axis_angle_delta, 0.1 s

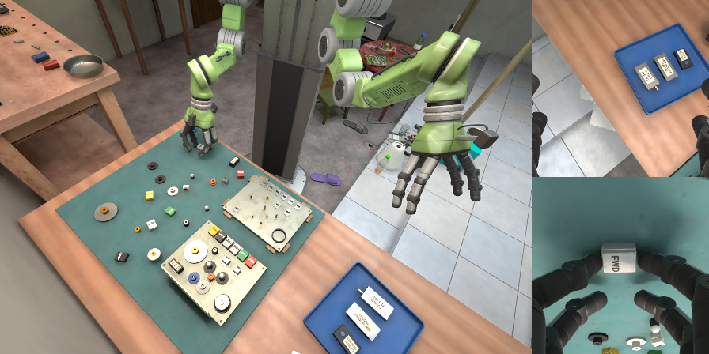R 393 -162 871, 32 -2 -95, 7 100 0, 27, tips 18 -21 147, 18 22 146, -18 20 146, -18 -20 146. L 507 469 1121, 53 36 -77, 56 -83 0, 126, tips 18 74 147, 18 -74 147, -18 -74 147, -18 74 147. Base. Camera 886 219 1518, -58 -16 -80, -35 93 8

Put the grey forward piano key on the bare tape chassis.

right position: 0.0 0.0 -0.6; gripper: 0.5; thumb: 0.0 2.5 -1.2; index: 0.0 -3.5 -1.7; middle: 0.0 -3.2 -1.7; ring: 0.0 3.2 -1.7
left position: 0.1 0.0 0.0
base: 0.0 0.0 0.0
